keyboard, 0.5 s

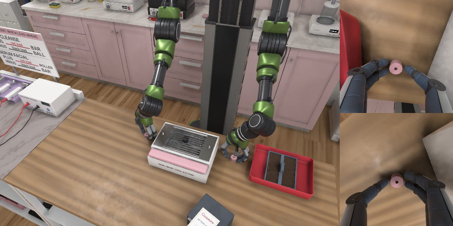R -152 869 778, 0 100 -1, 68 0 -74, 35, tips 0 -27 145, 12 26 147, -12 25 147. L 239 868 627, 0 100 0, -94 0 34, 35, tips 0 26 146, 12 -26 147, -12 -25 146. Base. Camera 887, -3 69 73, 100 5 0

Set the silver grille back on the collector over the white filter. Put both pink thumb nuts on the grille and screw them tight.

R> x20 thumb 0 8 -1 index 0 -9 0 middle 0 -9 0 L> x11 thumb 0 -6 -1 index 0 5 0 middle 0 6 0
